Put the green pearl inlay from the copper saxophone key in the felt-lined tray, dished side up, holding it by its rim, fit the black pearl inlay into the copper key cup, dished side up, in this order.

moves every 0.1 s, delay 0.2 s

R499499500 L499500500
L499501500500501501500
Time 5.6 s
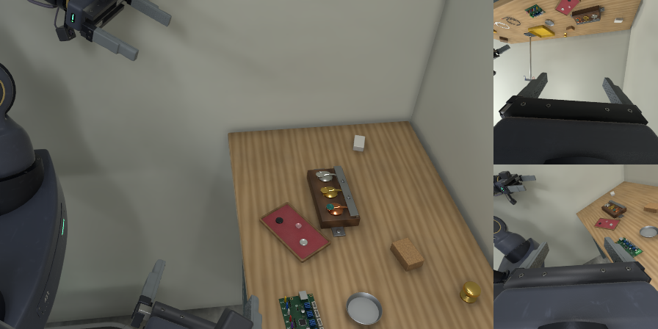C543 R487627333504534594591538483110e436546286 L461602438587538469534498594110e355535423

L501507498501502504500e503499508
L505516495504505508500e507498519
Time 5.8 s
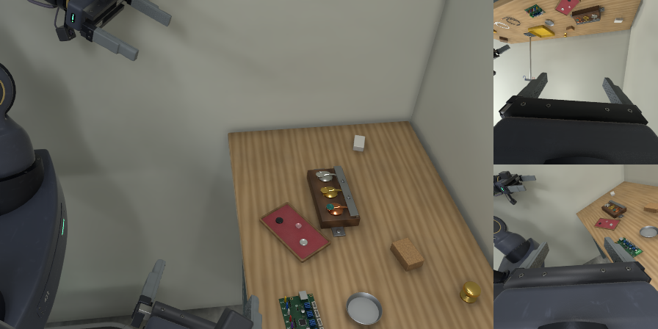C543 R487626333504534594591538483110e436546286 L461602438587539469535498594110e355535423

L510526493508509512500e514498531
L514532492511511514500e523498538
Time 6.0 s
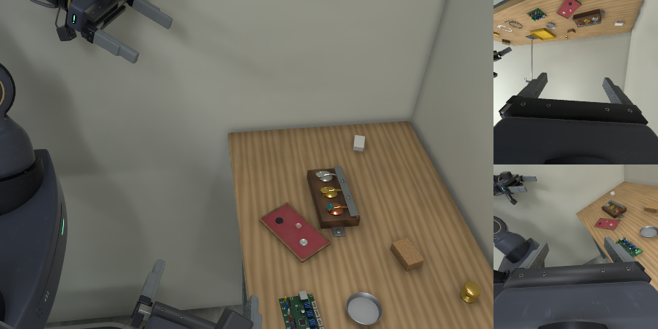C543 R487626333504534594591538483110e436546286 L462605437584544467538498593110e356535426

L519533491515512514500e530498540
L524529490518512511500e536498536
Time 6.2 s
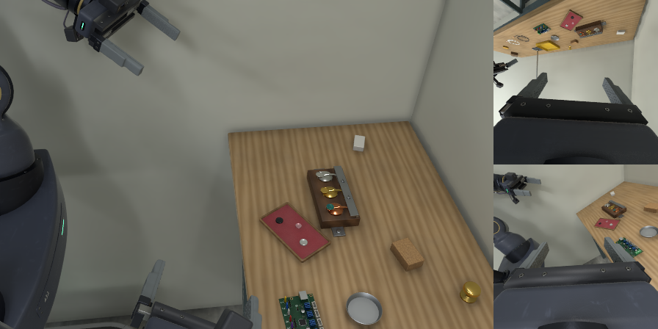C543 R487627333504534594591538483110e436546286 L464610436578552465543496590110e358534430

L529523489519512506500e540499530
R499500500 L529516488516511502500e537500521
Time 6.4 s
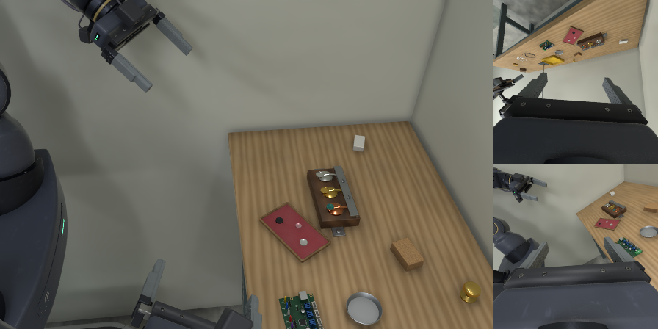C543 R487626333504534594591538483110e436546286 L470618433567565465554489583110e368534442

L525509488513509500500
L516504491509505499500
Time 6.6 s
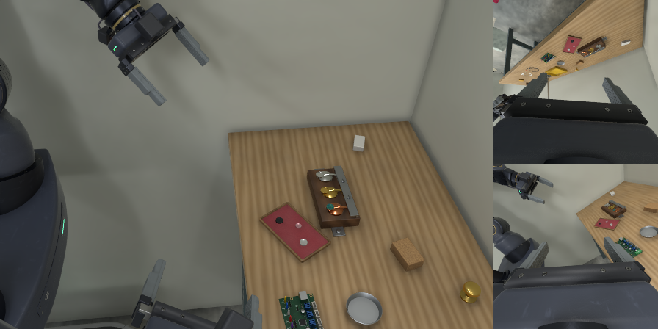C543 R487627333504534594591538483110e436546286 L475621432564569468559482578110e372534445

L507500495504502498500
L501499498501501499500
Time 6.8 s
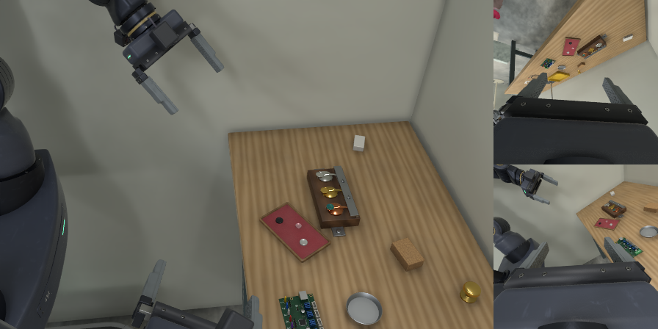C543 R487627333504534594591538483110e436546286 L480623429562572470564475573110e379534448

hold
hold
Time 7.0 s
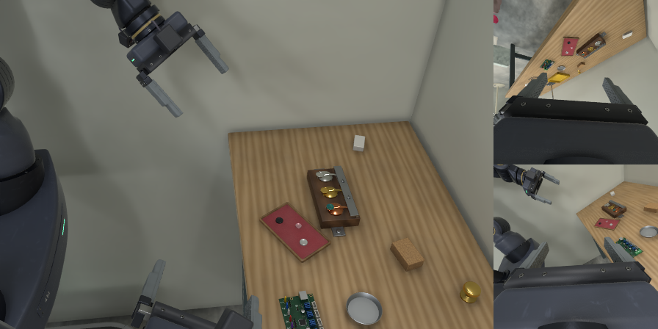C543 R487627333504534594591538483110e436546286 L481623428563572471565473571110e381534448

hold
hold
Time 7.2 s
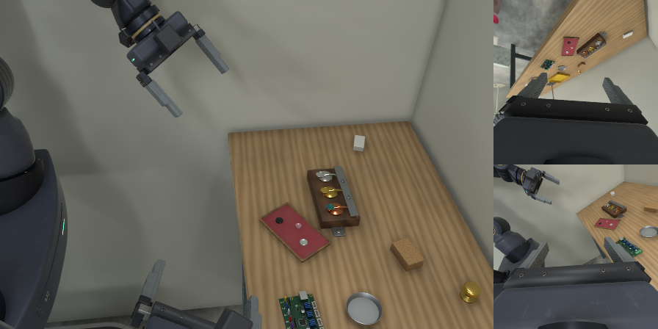C543 R487627333504534594591538483110e436546286 L481623428563572470565473571110e382534448

hold
L498499500
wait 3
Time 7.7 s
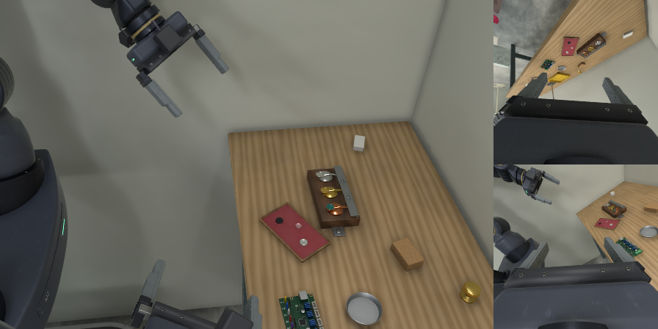C543 R487627333504534594591538483110e436546286 L481623428563572470565473571110e381534448

hold
L500501501501501500500
L504505501504502499500
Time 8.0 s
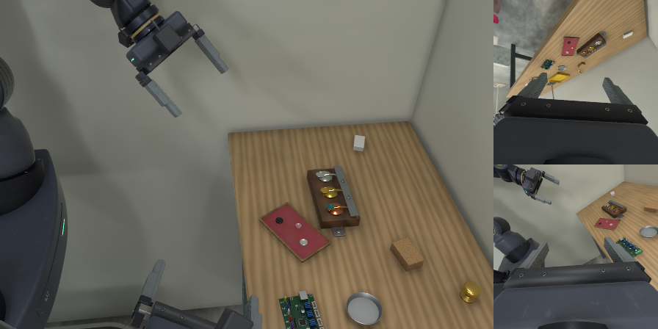C543 R487627333504534594591538483110e436546286 L481623428563572470565473571110e381534448

L510509501507505499500
L516514501510508499500
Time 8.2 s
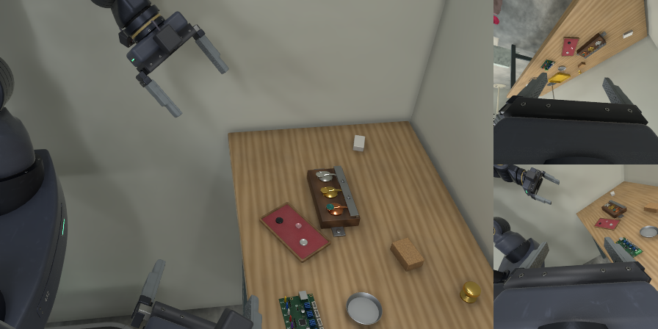C543 R487627333504534594591538483110e436546286 L482624428562573471565471570110e383534448

L520518501513510498500e535501502
L524522500517513497500
